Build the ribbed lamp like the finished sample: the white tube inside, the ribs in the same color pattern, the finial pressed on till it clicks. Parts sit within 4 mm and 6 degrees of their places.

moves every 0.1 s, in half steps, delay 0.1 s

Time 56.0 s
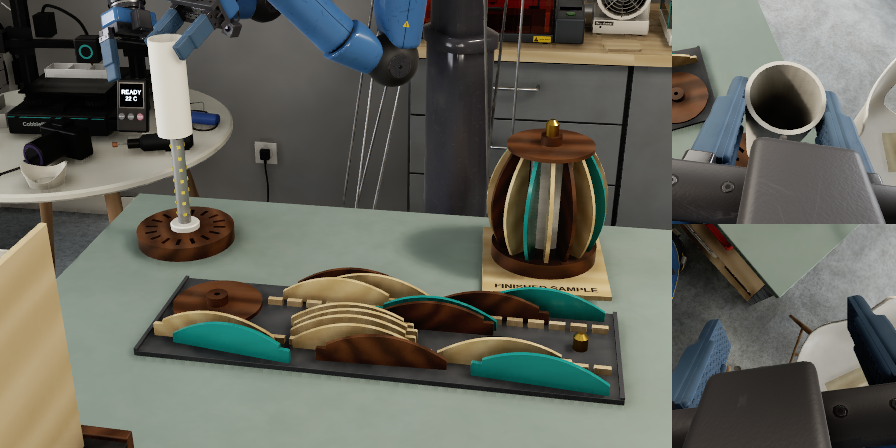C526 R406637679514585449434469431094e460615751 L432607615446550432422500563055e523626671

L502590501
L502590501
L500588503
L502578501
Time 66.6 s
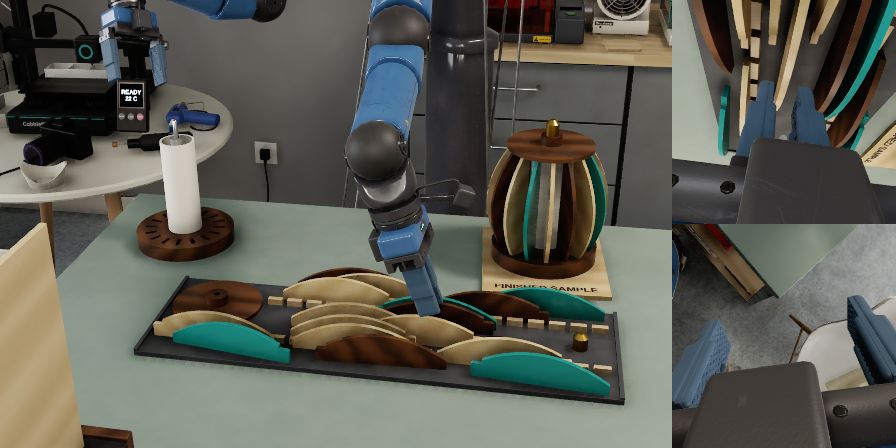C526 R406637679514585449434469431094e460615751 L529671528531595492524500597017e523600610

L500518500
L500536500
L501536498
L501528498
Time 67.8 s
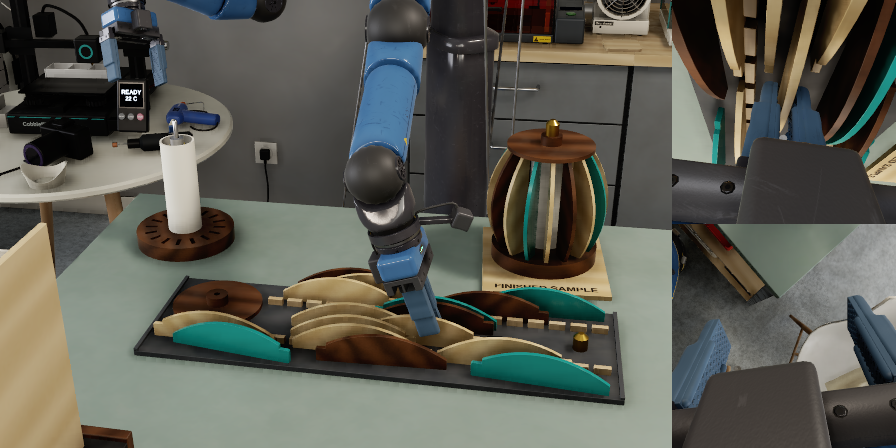C526 R406637679514585449434469431094e460615751 L529679528532594493524499597006e522596606

hold
hold
hold
L500480500
L499458502
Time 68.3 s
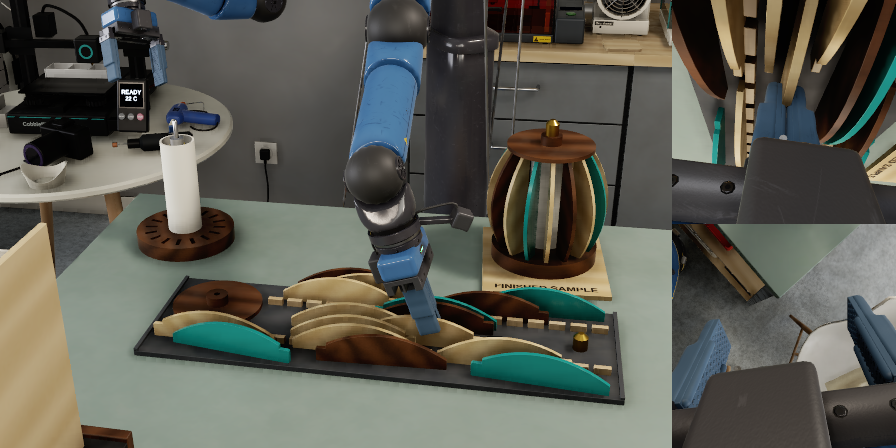C526 R406637679514585449434469431094e460615751 L529678528532594493524499597005e522596606

L494440508496498502500
L484434518494496505500
L464448538491488511500
L443468557488482516500
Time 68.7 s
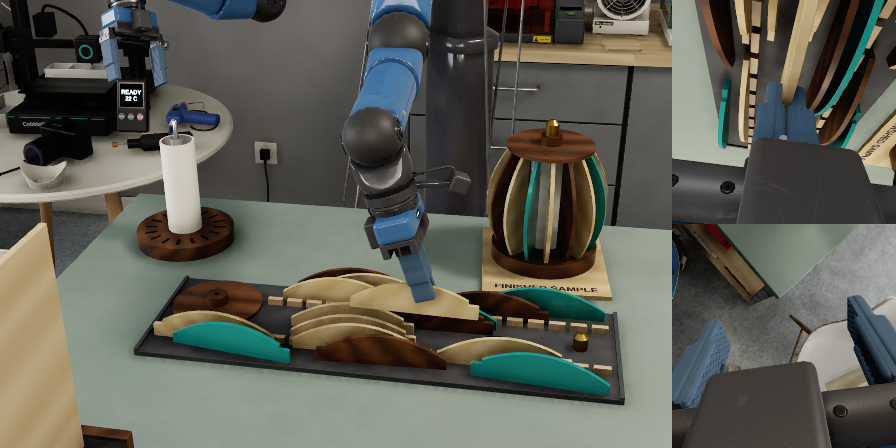C526 R406637679514585449434469431094e460615751 L526666530529595490521504598005e523603614

L432480572483480519500
L426484577481478521500
L426486580483478522500
L426486580483480522500
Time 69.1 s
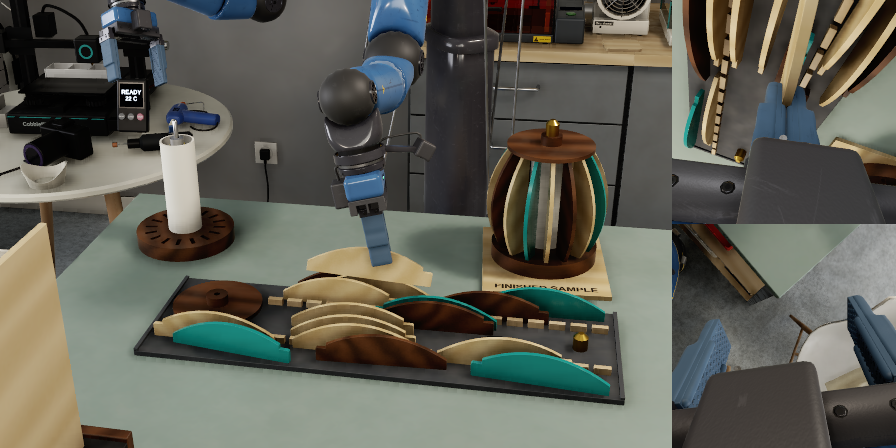C526 R406637679514585449434469431094e460615751 L511661546517597481504519598005e522615631

L426488580483480522500
L426490580483478522500
L428492581483480522500
L428492581482480524500
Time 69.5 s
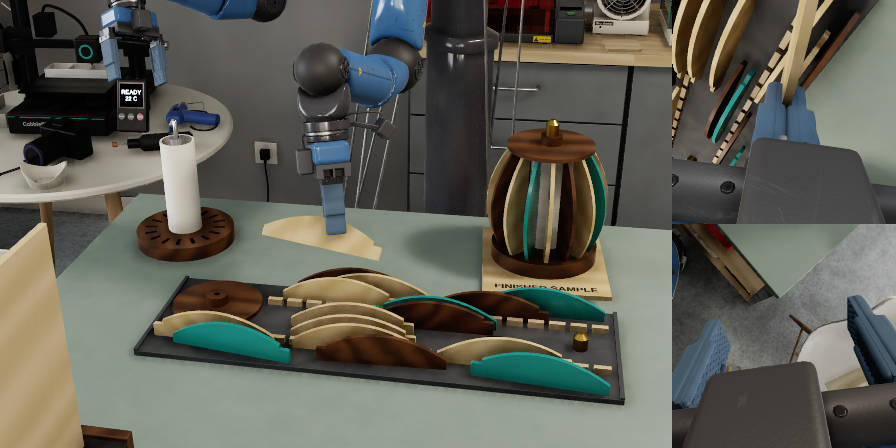C526 R406637679514585449434469431094e460615751 L495658563505595469485531594005e523623650

L429494582483480525500
L431494583483480525500
L433494584483480525500
L437494585485480526500
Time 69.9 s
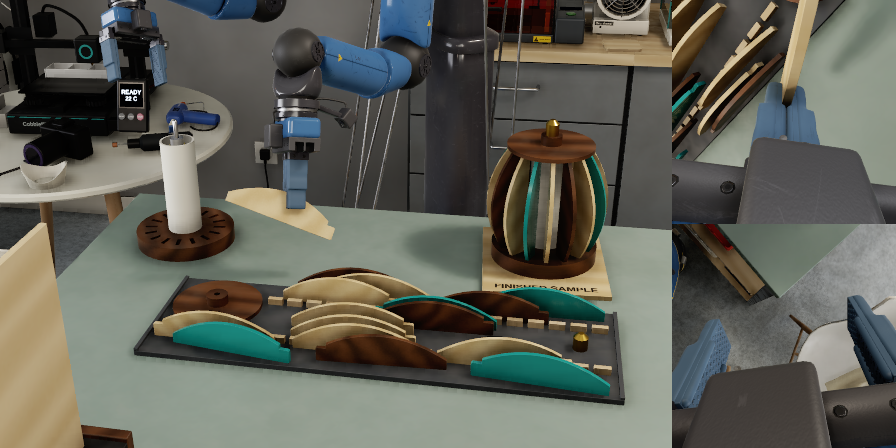C526 R406637679514585449434469431094e460615751 L480657582494590456464539585005e528626667

L443494585485482529500
L447496583485482529500
L455498579486484527500
L463498575486486527500
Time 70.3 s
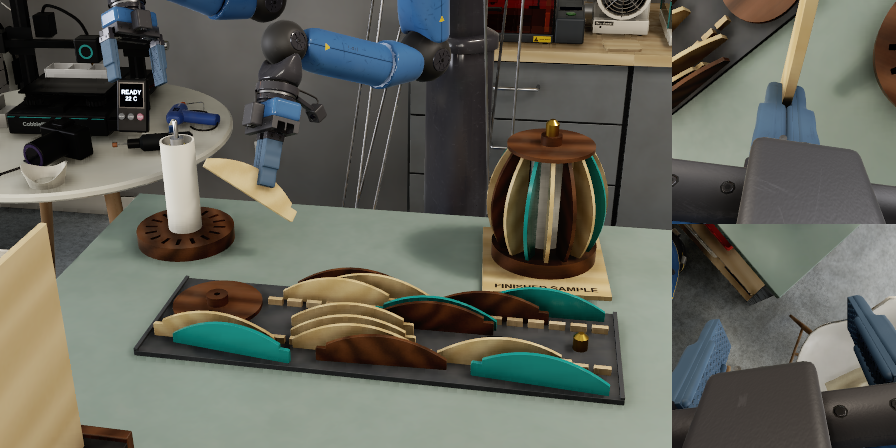C526 R406637679514585449434469431094e460615751 L467655600484582445445539574005e538626678

L470498572486486527500
L475498569488488529500
L477498563488488529500
L479500560488488529500
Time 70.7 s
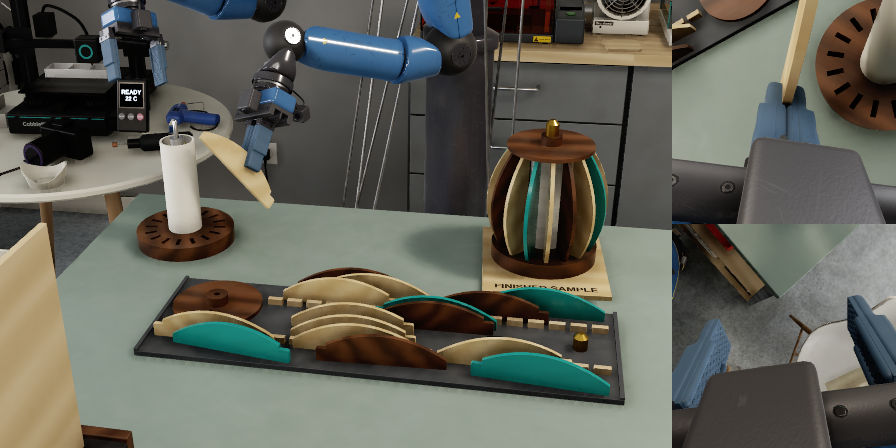C526 R406637679514585449434469431094e460615751 L461655616474571435430533564005e550625681

L478502559488490529500
L476502557489490527500
L475502556489490527500
L473502555487490530500
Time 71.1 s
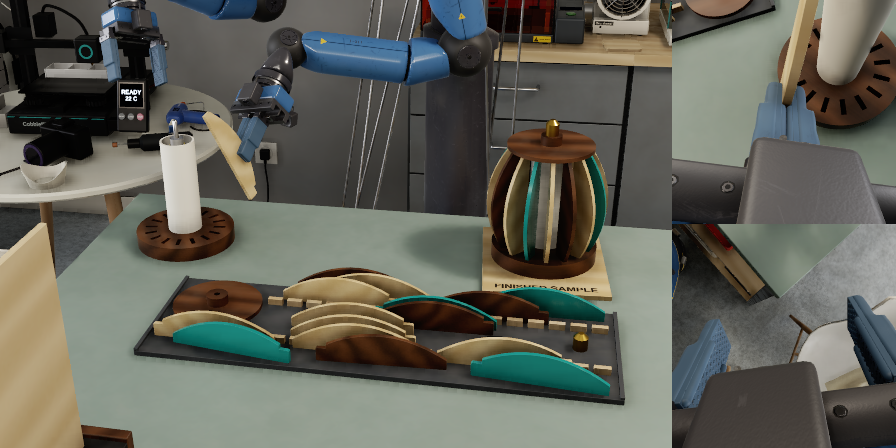C526 R406637679514585449434469431094e460615751 L456655629466558426419522555005e556624675

L472504556487490533500
L470506555487490533500
L470506545488490529500
L470506532488490526500
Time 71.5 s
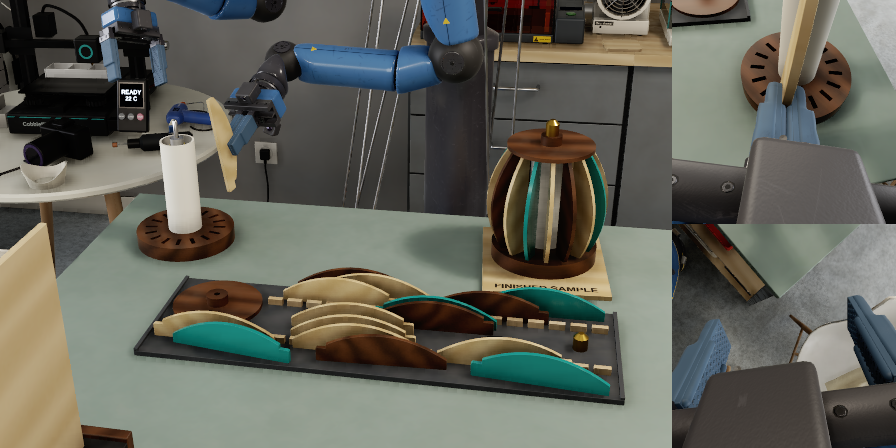C526 R406637679514585449434469431094e460615751 L450656641460540418412507547005e551625669

L472510496493494515500
L474514462
L479514451
L484510462
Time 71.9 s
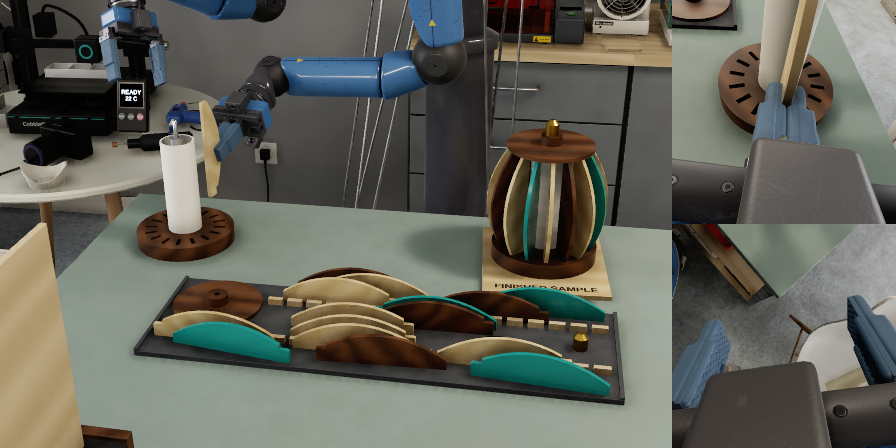C526 R406637679514585449434469431094e460615751 L443659639460533415410501543005e544626671

L493506480
L498500493499500502500
hold
hold
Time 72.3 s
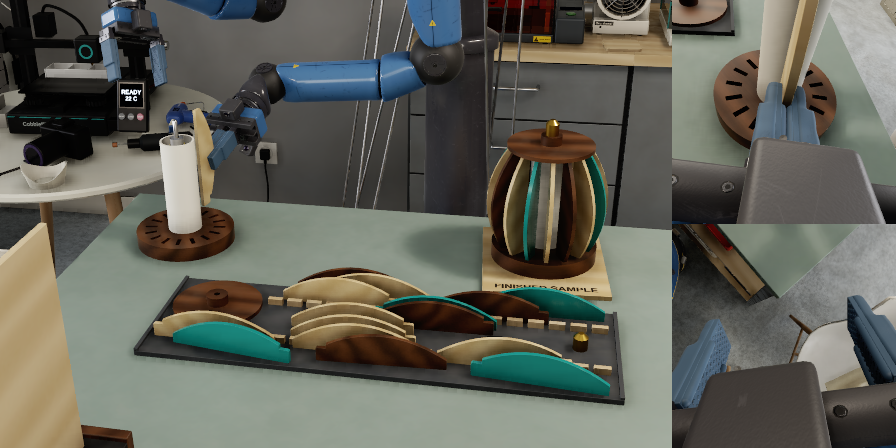C526 R406637679514585449434469431094e460615751 L442660635459533415410500543005e543626672

L498506496
L495510491
L496512492
L500514497
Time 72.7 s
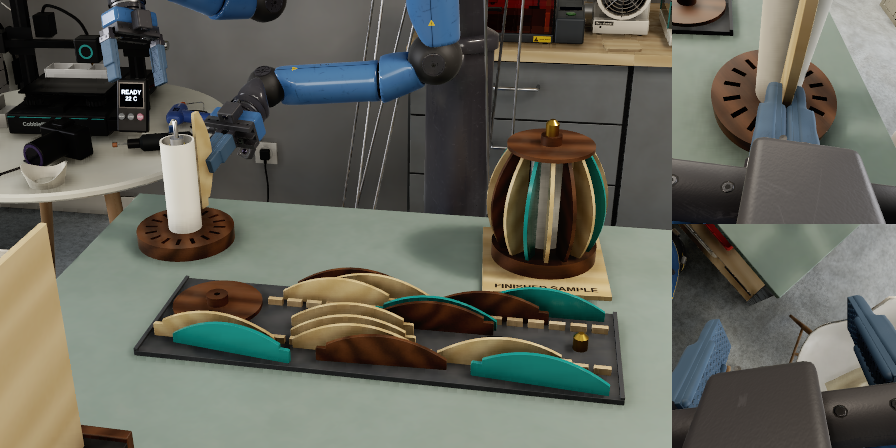C526 R406637679514585449434469431094e460615751 L441661633459533415410500543005e543626672

L500514500
L499512502
L500510500
L500510500
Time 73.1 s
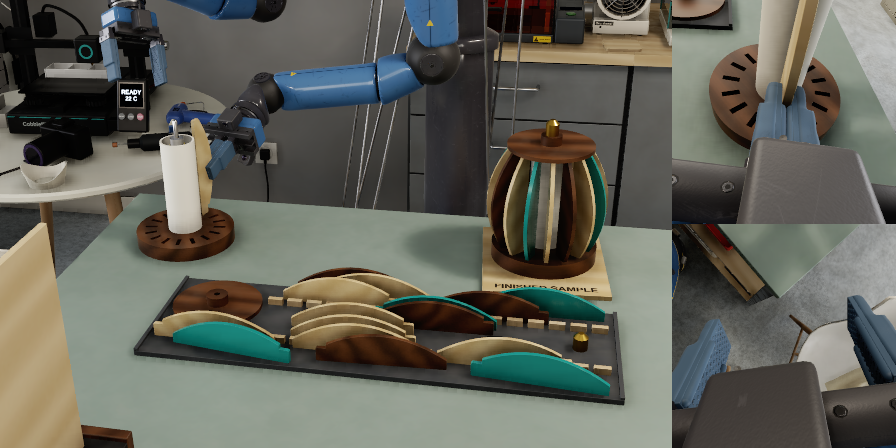C526 R406637679514585449434469431094e460615751 L441664633459532414410500543005e542626672

hold
hold
hold
L502506501502502501500
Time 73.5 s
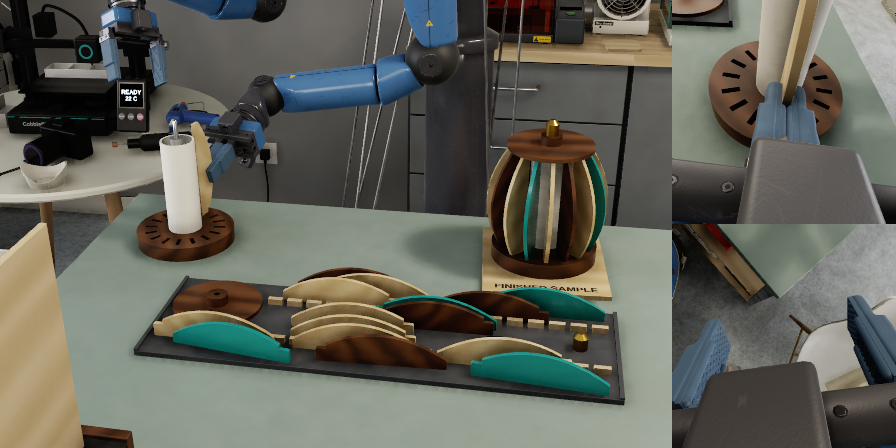C526 R406637679514585449434469431094e460615751 L441665633459533415410501543005e541626672

L504512501502506501500
L508510496501514498500
L513504493501522498500
L519502489500530500500
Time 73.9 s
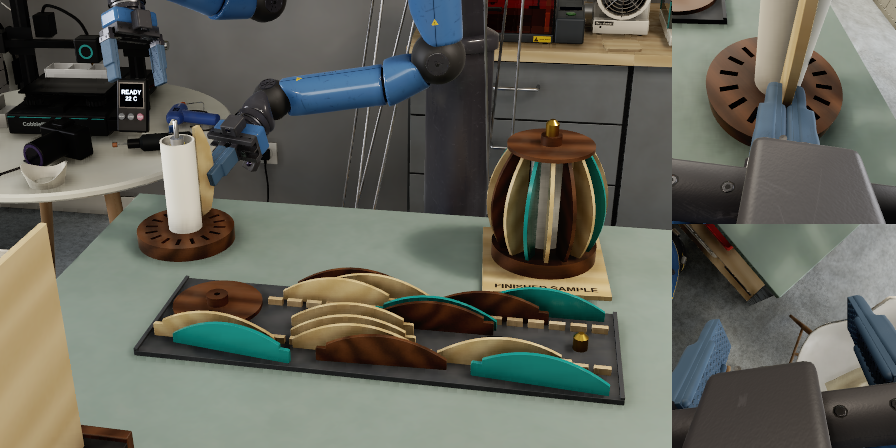C526 R406637679514584449434469431094e460615751 L441667633454533418413500549005e544626672

L520502487500534500500
R501498498 L520502487500532500500
L516502489500528500500
L510502493498522499500
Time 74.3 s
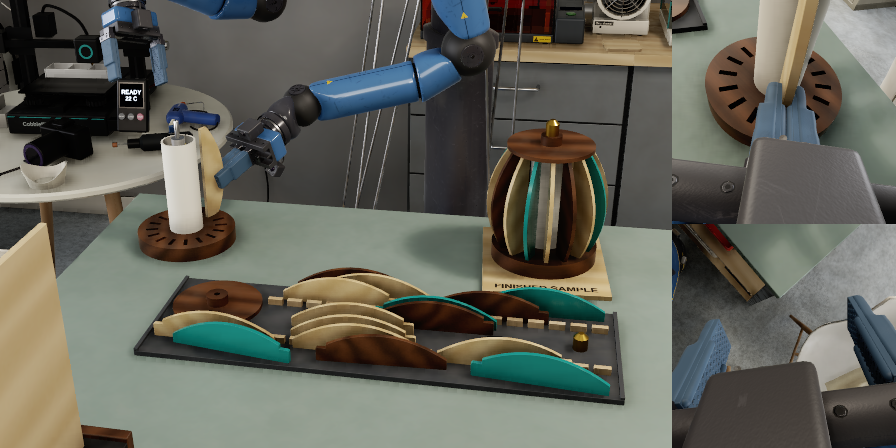C526 R407637679514585449434469431094e460615751 L445667630436533430426499568005e558623674

L506502495500516497500
hold
L501502498500504500500
hold
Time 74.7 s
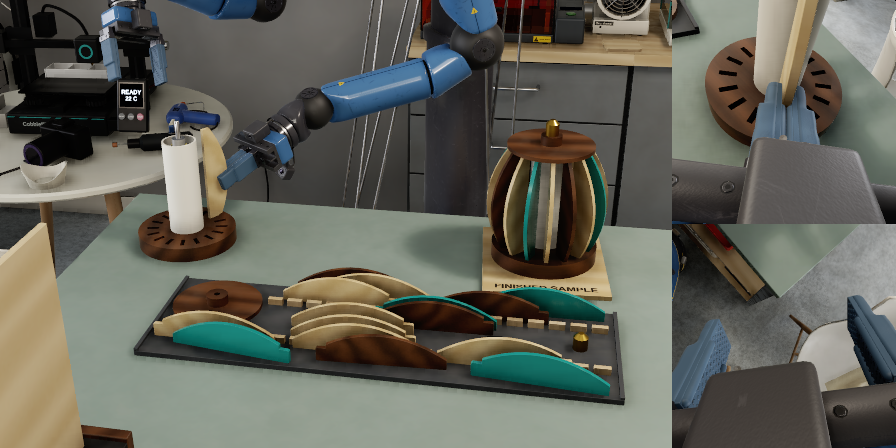C526 R406637679514584449434469431094e460615751 L446667629431533436432500573005e562622678

L500502500500504500500
hold
hold
L500502500500504500512
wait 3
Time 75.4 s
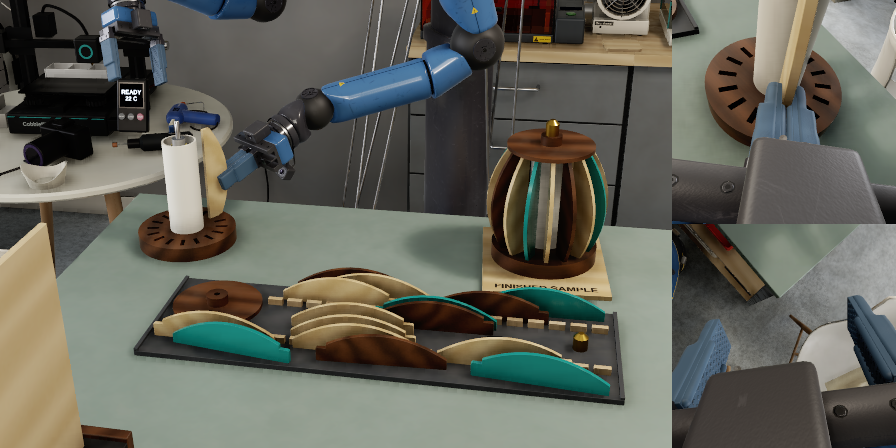C526 R406637679514585449434469431094e460615751 L446667629431533436432500573006e562622678

L503498502
L515490514
L530482523500498500500
L547476518503492500500
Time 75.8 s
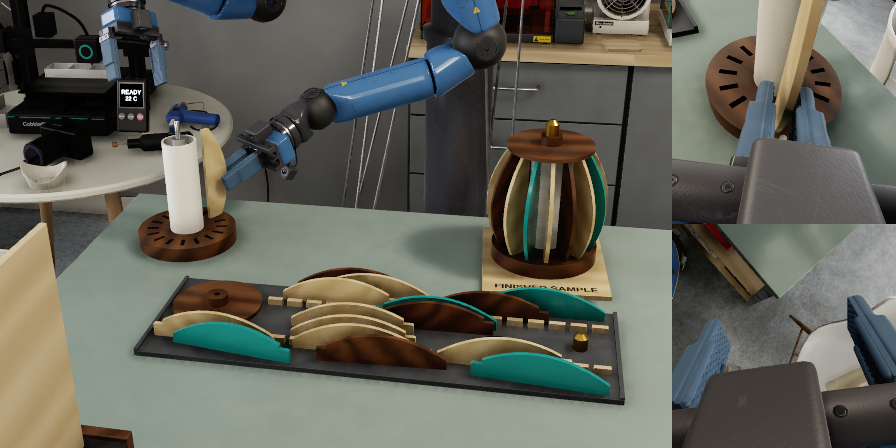C526 R406637679514585449434469431094e460615751 L448666630430533437433500574017e564621678

L559474502507484498500
L558476477511474499500
L551480456513468500500
L543484447513466500500
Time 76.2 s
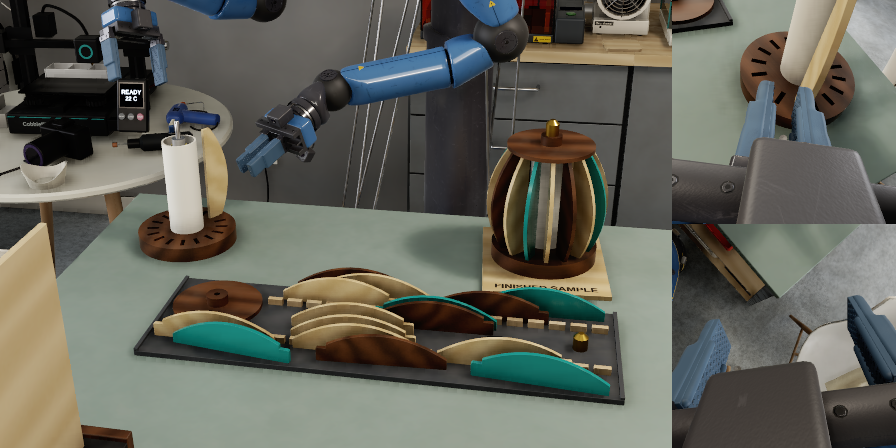C526 R407637679514585449434469431094e460615751 L460661630438537431425497566017e572617676

L534486446512464497500
L524486443514464498500
L518488443513464500500
L515490444514464498500
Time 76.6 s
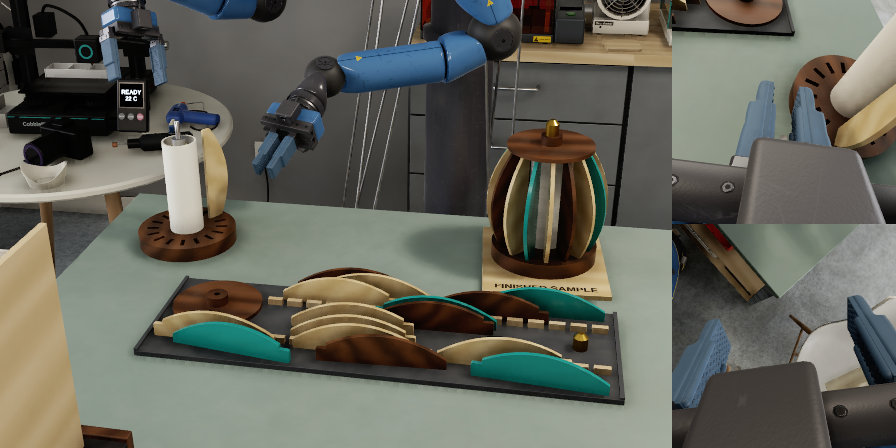C526 R406637679514585449434469431094e460615751 L467658618458545421410492543017e569619682

L512490441514466498500
L511490440516466499500
L512492441516466499500
L518494441516466499500
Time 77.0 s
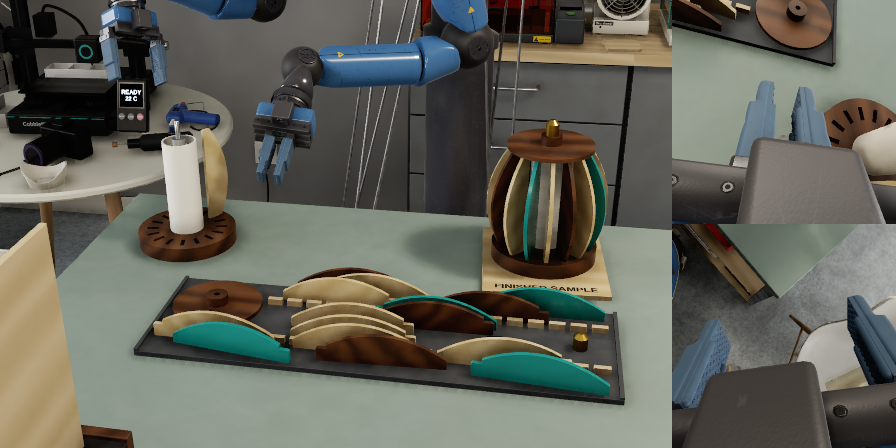C526 R406637679514585449434469431094e460615751 L470656605480555419402489517017e556623683

L523494440517466501500
L532494439518466503500
L542498439518468506500
L553502440520468507500
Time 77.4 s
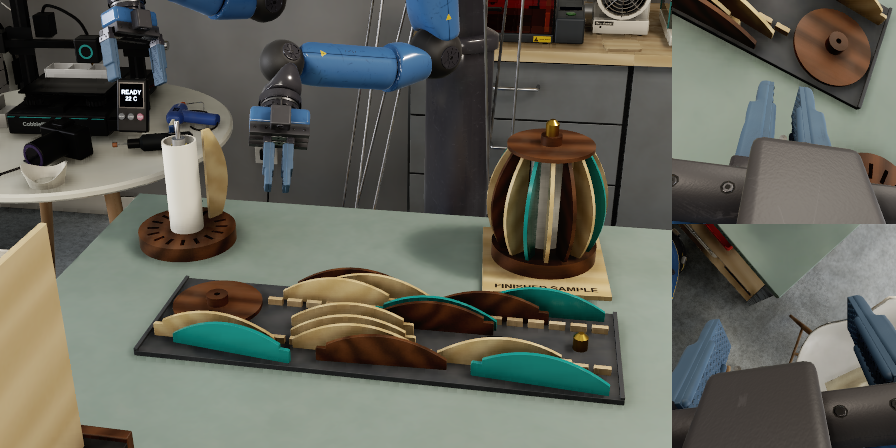C526 R406637679514585449434469431094e460615751 L475654592500565424401488489017e542626680

L562506442518468509500
L573508445518470509500
L581510447520470510500
L587510446519470512500
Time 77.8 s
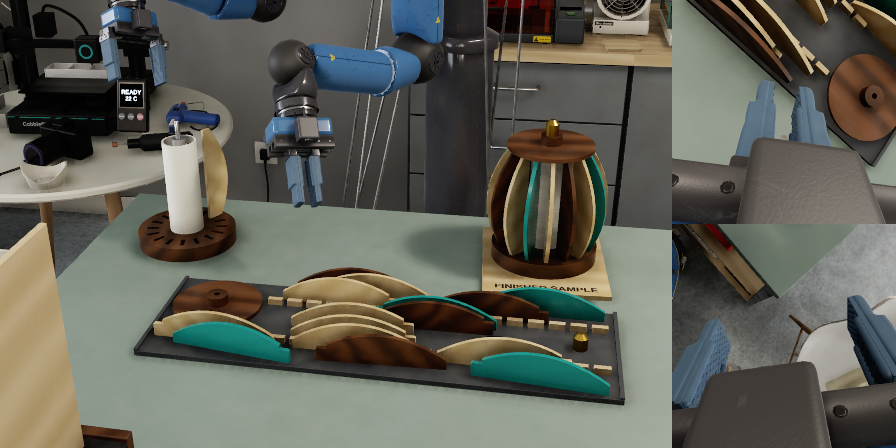C526 R406637679514585449434469431094e460615751 L489656579512576436408485465017e534627675

L590512448516470512500
L592514452516472512500
L595514455519472512500
L596514457519472512500
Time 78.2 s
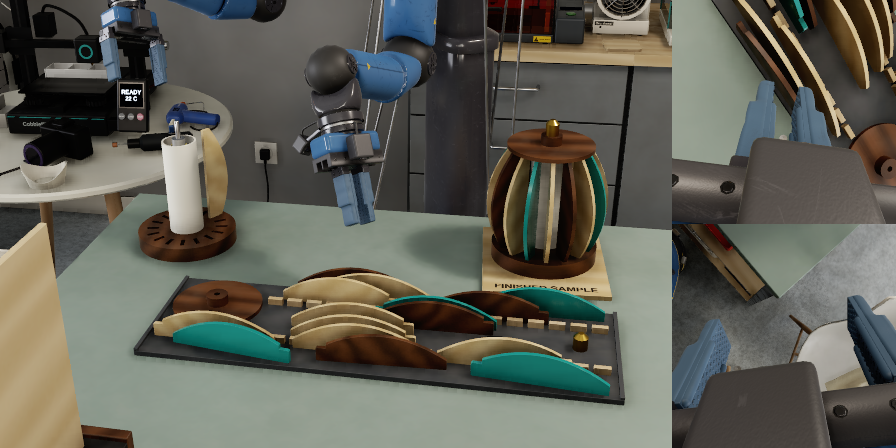C526 R406637679514585449434469431094e460615751 L509659567517585451420483443017e530626668

L596514457516472512500
L596514460516472512500
L596514463517474513500
L598512464517474513500
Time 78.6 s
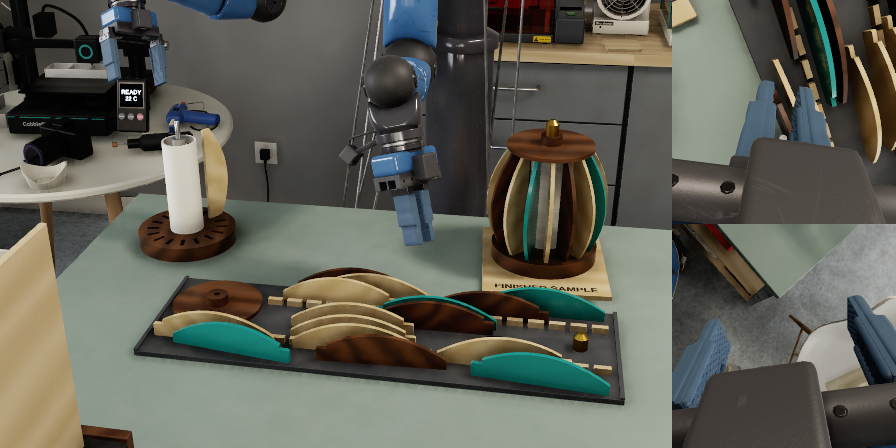C526 R406637679514585449434469431094e460615751 L530662558517593467436485425017e530625655

L597512466516474512500
L597512469516472512500
L599512470517472513500
L599512473517472513500
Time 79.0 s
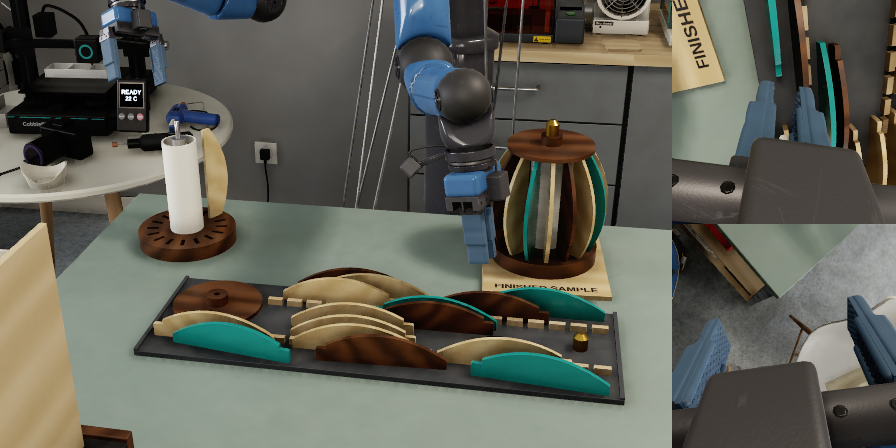C526 R406637679514585449434469431094e460615751 L552665550512598482454490412017e536620639

L595512477516474515500
L583510483515476514500
L567510488513480510500
L540518493506488505500
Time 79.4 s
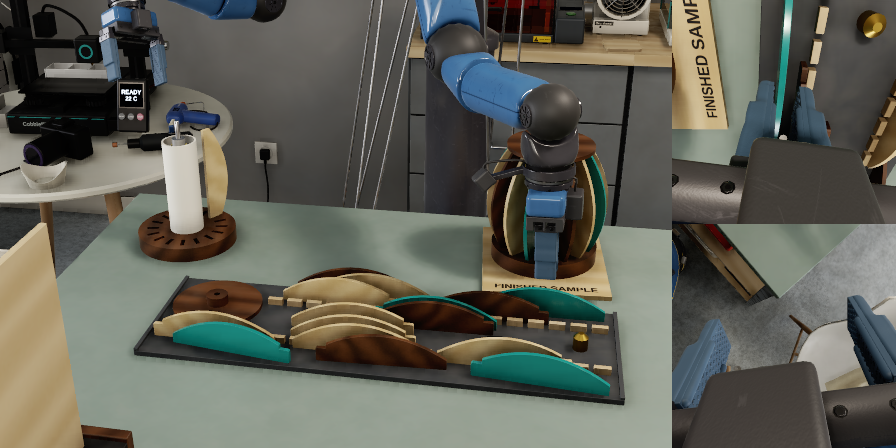C526 R406637679514585449434469431094e460615751 L573668545503600497473497404017e548610624

L515522497502494501500
L503514500
hold
hold
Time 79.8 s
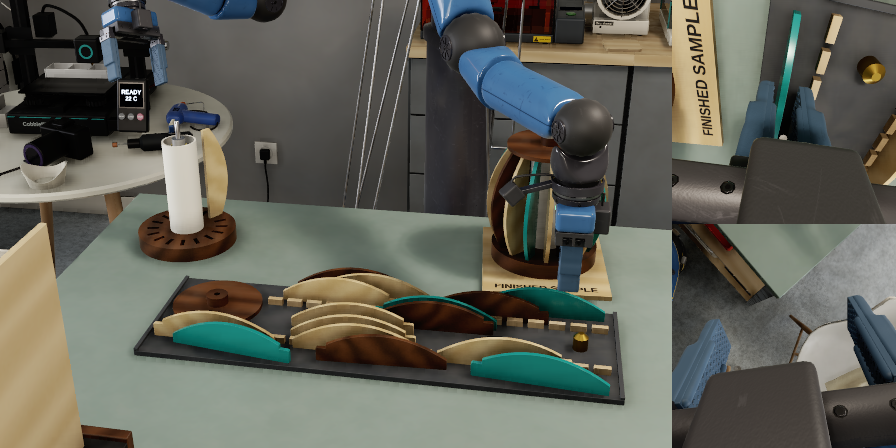C526 R406637679514585449434469431094e460615751 L578672544500600500480500402017e552606619

hold
L500520500
L500538500
L500540500
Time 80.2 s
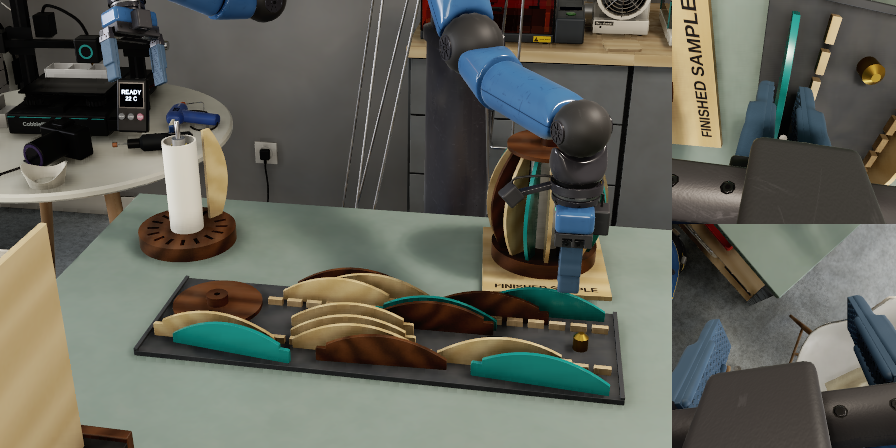C526 R406637679514585449434469431094e460615751 L578674544500600500480500402017e552606619

L500532500500502500500
L500518500
hold
hold
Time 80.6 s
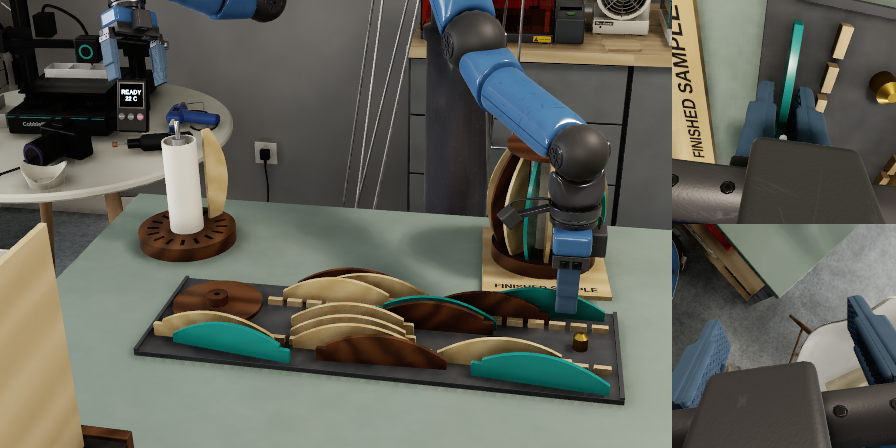C526 R406637679514585449434469431094e460615751 L578681544500600500479500402017e552604617

L502498501500500500483
hold
L500500500
hold
hold
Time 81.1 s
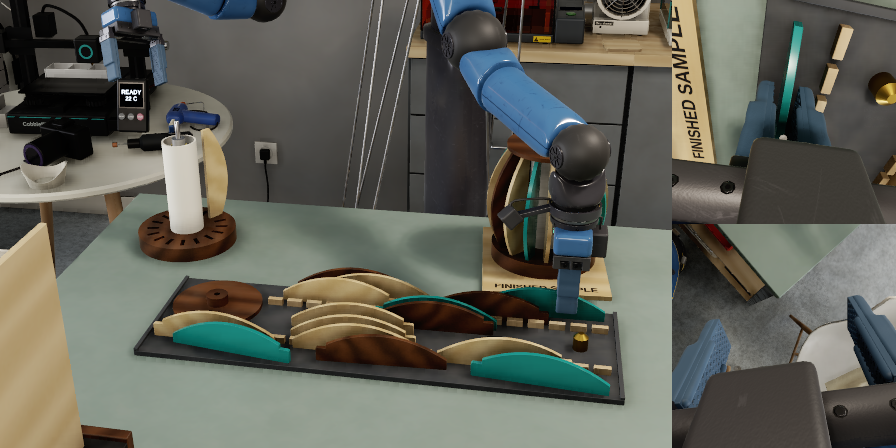C526 R406637679514585449434469431094e460615751 L578681544500600500479500402012e552604617

hold
hold
hold
L500474500
L499448502
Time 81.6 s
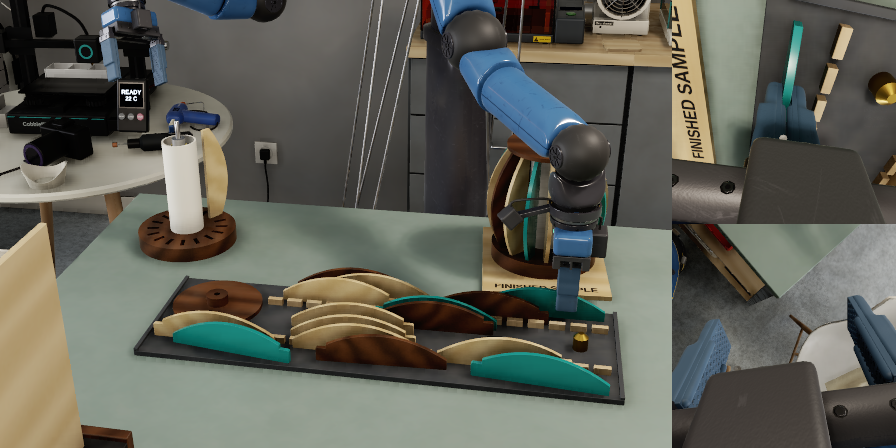C526 R406637679514585449434469431094e460615751 L578680544500600500479500402005e552604617

L489436504497502498500
L474434511494506495500
L447446520490512490500
L422462529484516485500
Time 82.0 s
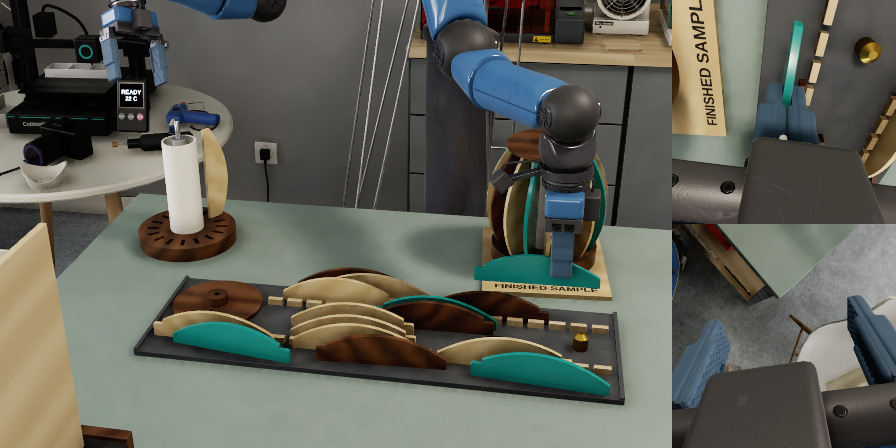C526 R407637679514585449434469431094e460615751 L574666545503600496476497403005e549609622

L408472535481520483500
L404474537481520483500
L404478537482520484500
L405478538482520484500
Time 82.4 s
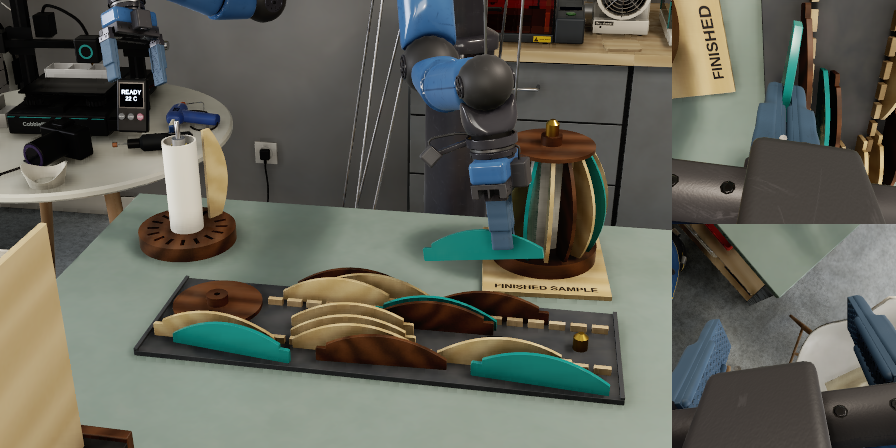C526 R406637679514585449434469431094e460615751 L554660553515597481461488409005e538620639

L406478541482520484500
L406478544482520484500
L407478545481520485500
L407478545481520485500
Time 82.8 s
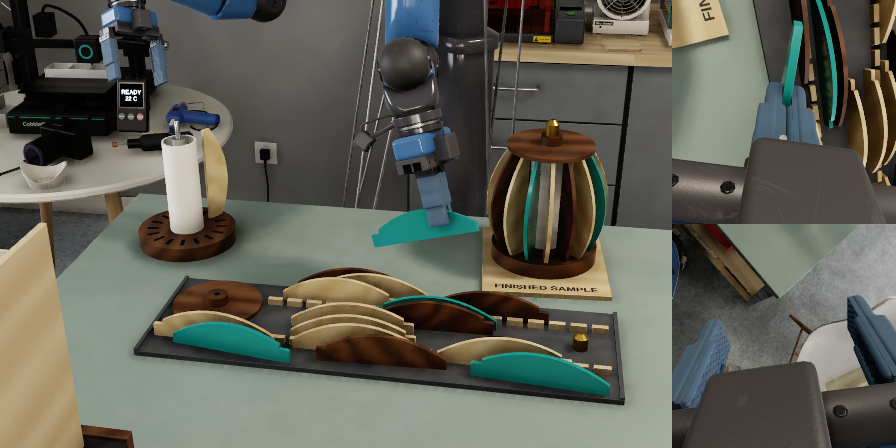C526 R406637679514585449434469431094e460615751 L533655562523591464445482418005e531625656

L408478548481520485500
L408480551481522485500
L411480553479522484500
L413480554478522486500
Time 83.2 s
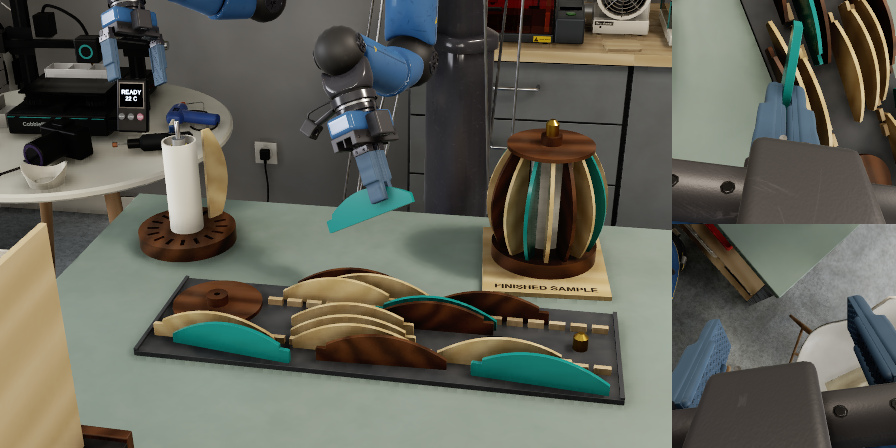C526 R406637679514585449434469431094e460615751 L512650573526581447431478431005e531627671

L415480558480524487500
L417482562478524486500
L423484567477524487500
L431488570477526487500
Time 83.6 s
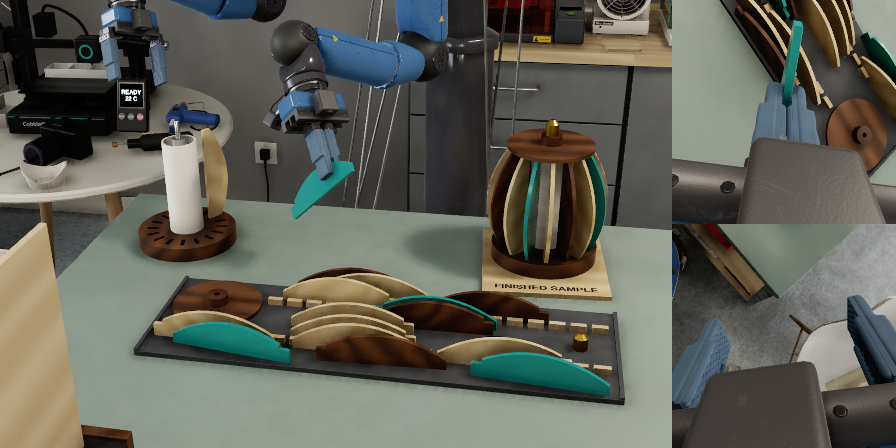C526 R406637679514585449434469431094e460615751 L494646586523567430417476449005e537626678

L438490571477528487500
L444492573477528487500
L448496574476526489500
L452498576476526489500
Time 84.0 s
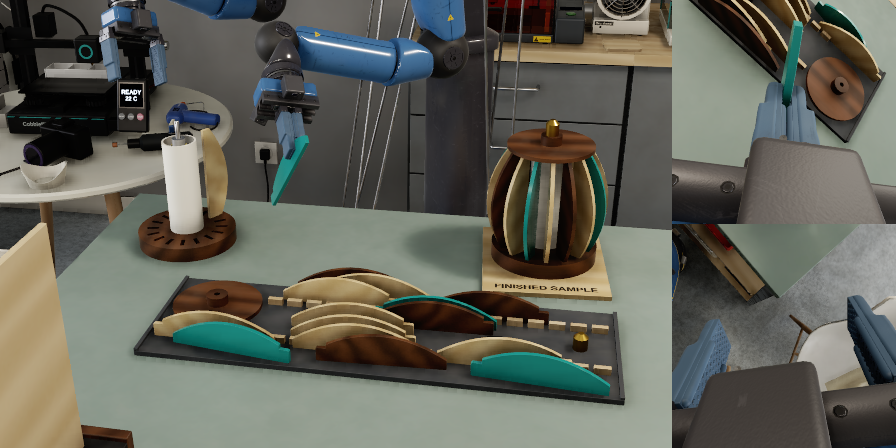C526 R406637679514585449434469431094e460615751 L480643603513551415407477472005e546626679

L454498576476526489500
L453498575477528490500
L454500573477528490500
L454502573476526489500
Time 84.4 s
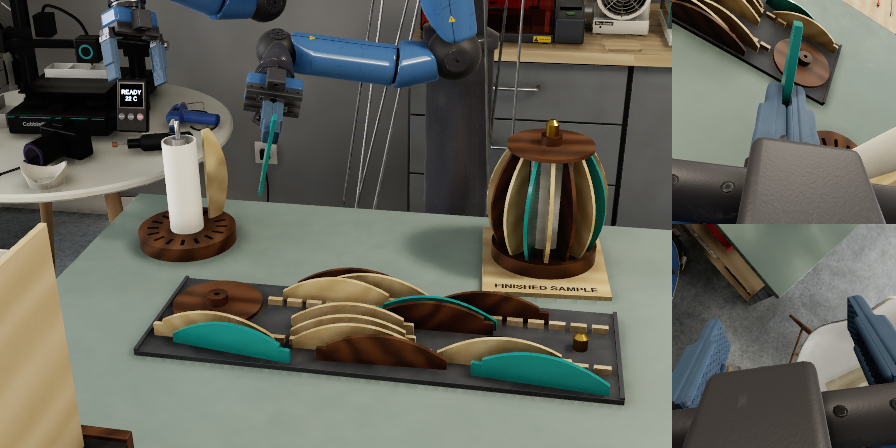C526 R406637679514585449434469431094e460615751 L470642620497534406402481496005e551625674

L452504572475526491500
L449504569475526491500
L443504562475526491500
L437504553475526491500
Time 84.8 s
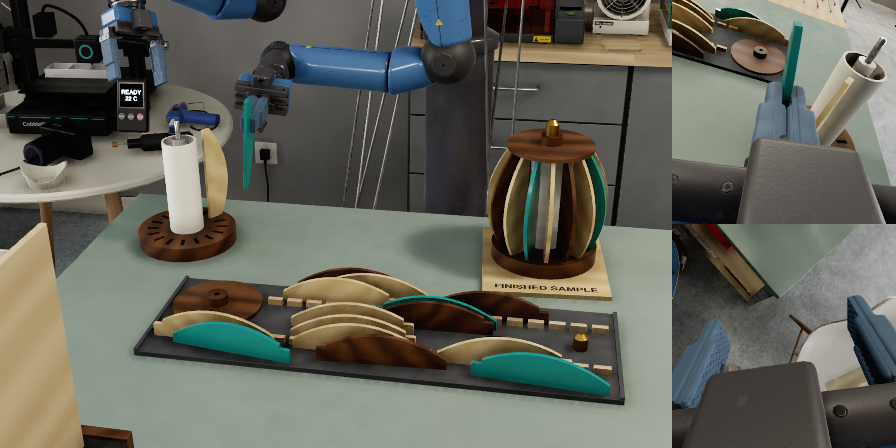C526 R406637679514585449434469431094e460615751 L459643636479516403402490519005e548625669

L436504541476524492500
L438506525479522494500
L450510489487514497500
L467514457
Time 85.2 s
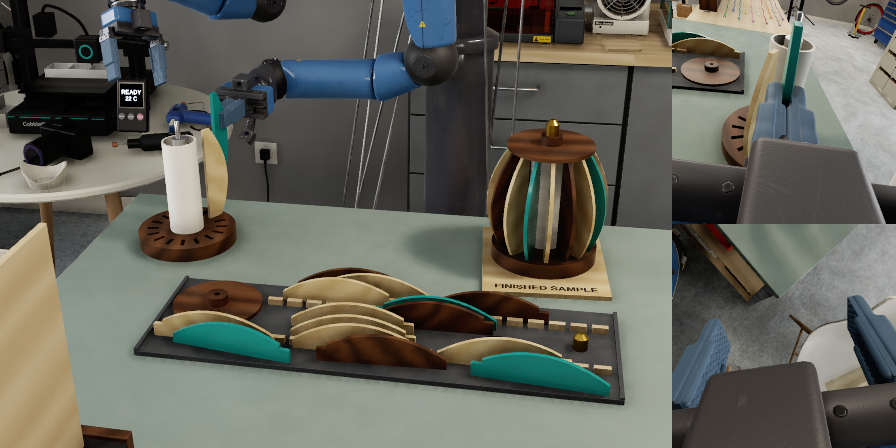C526 R406637679514585449434469431094e460615751 L445644643463501407407499537005e541626671

L481514450
L488512460
L494508478
hold
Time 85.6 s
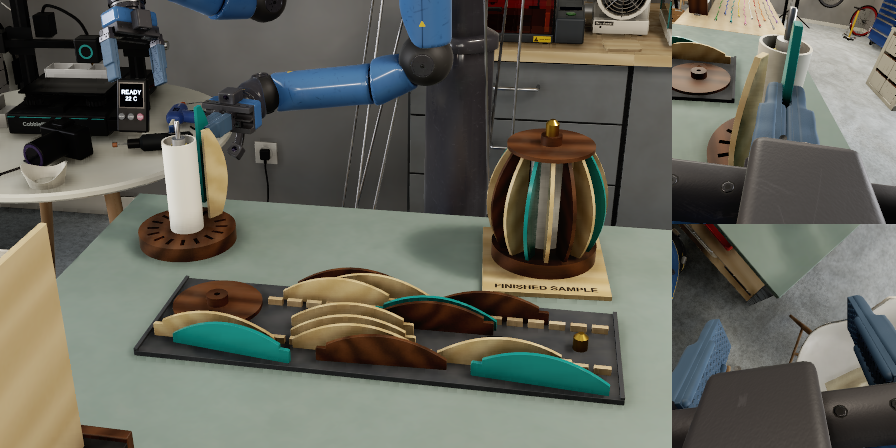C526 R406637679514585449434469431094e460615751 L441647634463500407407500537005e538627672

hold
hold
L497504490
L496510482
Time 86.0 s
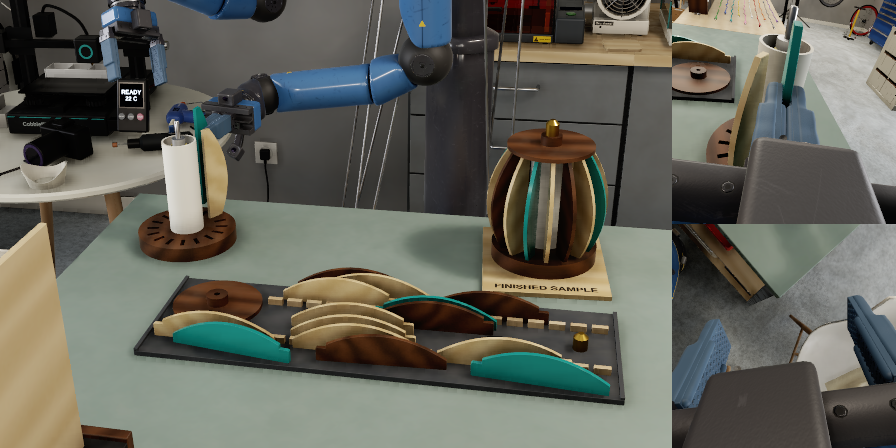C526 R406637679514585449434469431094e460615751 L440647633463500407407500537005e538627673

L497514488
L500514497
L502514501
L502512501
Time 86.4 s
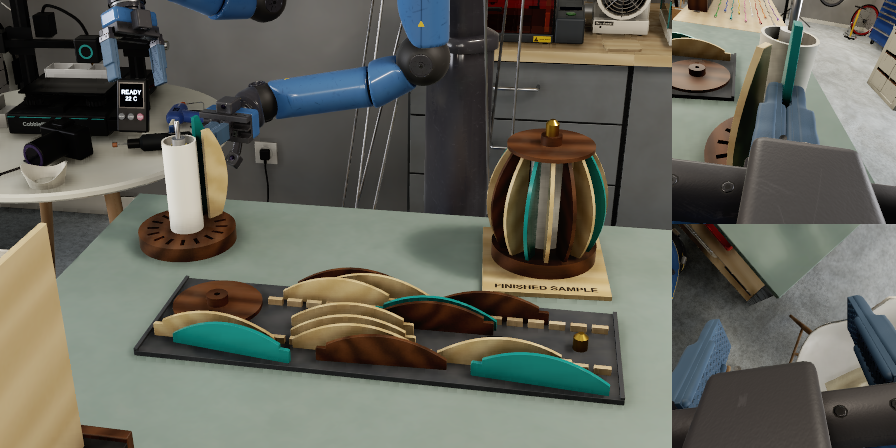C526 R406637679514585449434469431094e460615751 L440650631463500407407500537005e537627673

L500510500
L500510500
L500506500
hold
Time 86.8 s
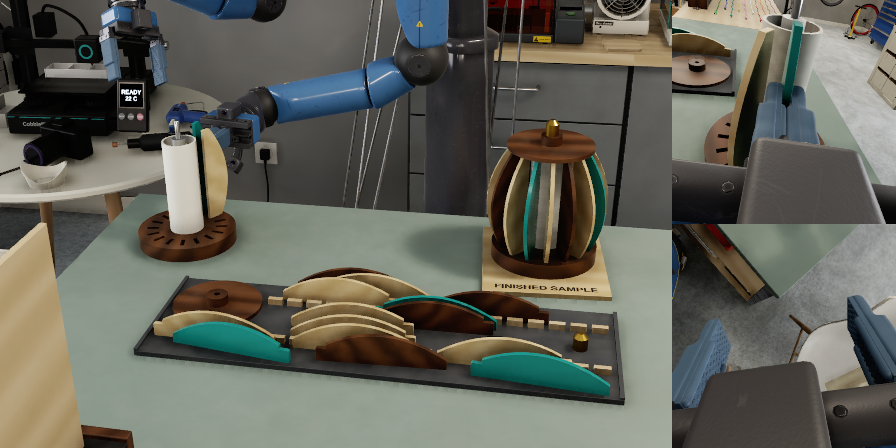C526 R406637679514585449434469431094e460615751 L440653631463500407407500537005e536627673

hold
L502506501
L503512500500504500500
L505508496500510500500
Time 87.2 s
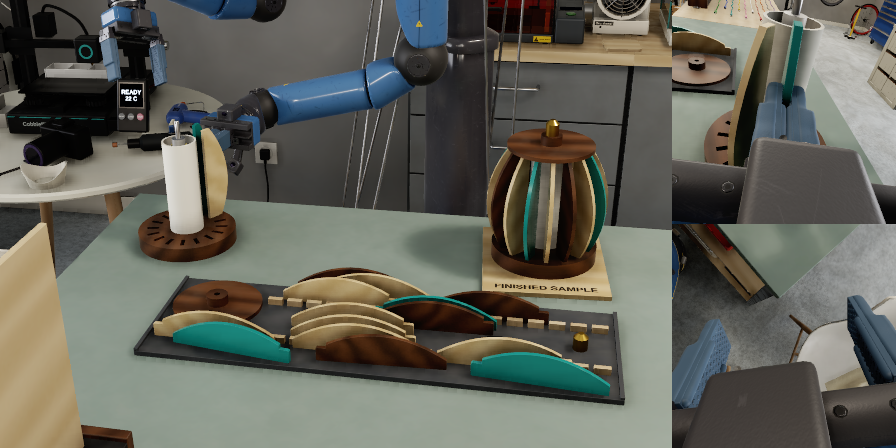C526 R406637679514585449434469431094e460615751 L440654631462500407407500538005e536627673

L508502496500516500500
L512500494498524499500
L515500491498532499500
L516500489500534500500
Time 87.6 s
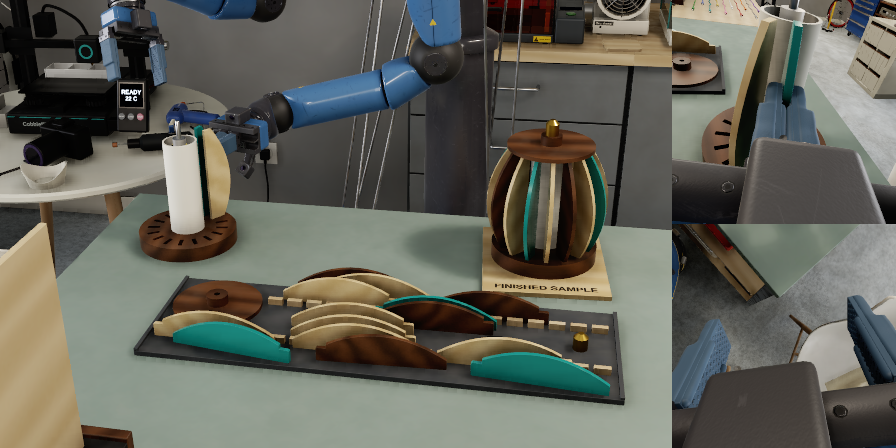C526 R406637679515584448434469431094e460615751 L442654630450500413413500550005e543626672

L516500489500534500500
L512500491500530500500
L508500493500526500500
L506500495500520500500
